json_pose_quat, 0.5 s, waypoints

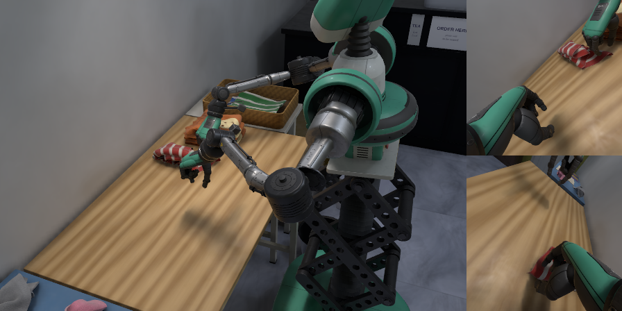R 513 -39 39, -2 -9 -100, 17 98 -9, 18, tips 15 24 124, 15 69 125, 6 44 74, -10 40 66, -21 39 59. L 440 249 125, 0 0 -100, -98 21 0, 19, tips 15 -23 124, 15 -70 126, 7 -43 74, -10 -40 66, -22 -39 60. Base. Camera -97 1294 978, 31 -78 -55, -93 -35 -3
{"right": {"position": [0.513, -0.039, 0.039], "rotation": [0.006, -0.088, -0.995, 0.046], "gripper": 0.018, "thumb": [0.015, 0.024, 0.124], "index": [0.015, 0.069, 0.125], "middle": [0.006, 0.044, 0.074], "ring": [-0.010, 0.040, 0.066], "little": [-0.021, 0.039, 0.059]}, "left": {"position": [0.440, 0.249, 0.125], "rotation": [0.001, 0.628, -0.778, 0.001], "gripper": 0.019, "thumb": [0.015, -0.023, 0.124], "index": [0.015, -0.070, 0.126], "middle": [0.007, -0.043, 0.074], "ring": [-0.010, -0.040, 0.066], "little": [-0.022, -0.039, 0.060]}, "base": [0.000, 0.000, 0.000]}

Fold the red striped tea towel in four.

{"right": {"position": [0.513, -0.039, 0.019], "rotation": [0.004, -0.088, -0.995, 0.045], "ring": [-0.010, 0.041, 0.066]}, "left": {"position": [0.440, 0.248, 0.125], "rotation": [0.000, 0.628, -0.778, 0.001], "middle": [0.007, -0.044, 0.073], "ring": [-0.010, -0.041, 0.066], "little": [-0.021, -0.039, 0.060]}}
